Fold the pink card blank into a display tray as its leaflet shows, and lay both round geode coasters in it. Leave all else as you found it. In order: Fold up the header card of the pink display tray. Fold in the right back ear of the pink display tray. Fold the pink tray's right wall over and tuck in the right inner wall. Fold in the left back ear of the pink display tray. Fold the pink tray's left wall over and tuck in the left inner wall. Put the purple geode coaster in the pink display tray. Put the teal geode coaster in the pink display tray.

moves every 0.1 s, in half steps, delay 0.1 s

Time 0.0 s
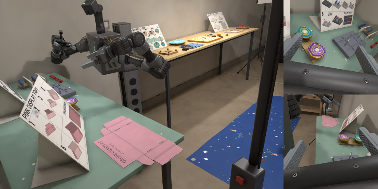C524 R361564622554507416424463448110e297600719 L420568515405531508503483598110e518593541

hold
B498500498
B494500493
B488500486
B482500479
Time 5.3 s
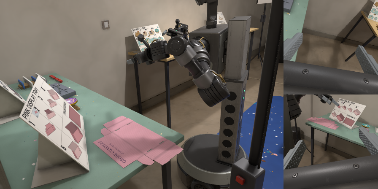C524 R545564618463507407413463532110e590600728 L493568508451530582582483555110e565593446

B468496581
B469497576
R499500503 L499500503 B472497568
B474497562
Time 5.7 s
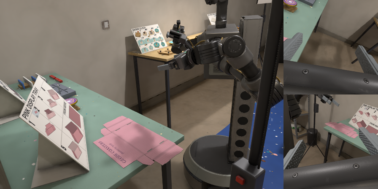C524 R551564595485507401408463511110e569600712 L526568476434530569567483572110e612593433

B478497554
R499500503 L497500502 B481498543
B485498533
L496500505 B489498524
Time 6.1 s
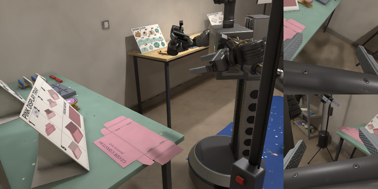C524 R559564581501507400407462497110e558600698 L552568459424530558555483582110e646593430

B494498515
L497500502
R497500502
hold
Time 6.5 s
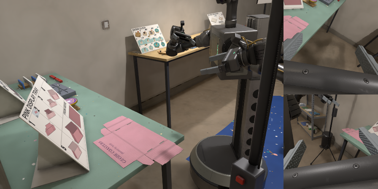C524 R561564578504507400408462493110e555600694 L558568456422530555552483584110e656593430

hold
hold
L500500500
hold
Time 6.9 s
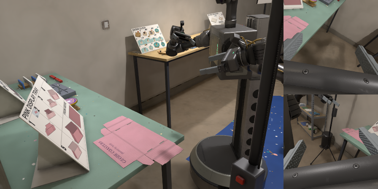C524 R561564578504507400408462493110e555600694 L558568457422530555552483584110e656593430

hold
hold
B500500500
B502500503
B507500511
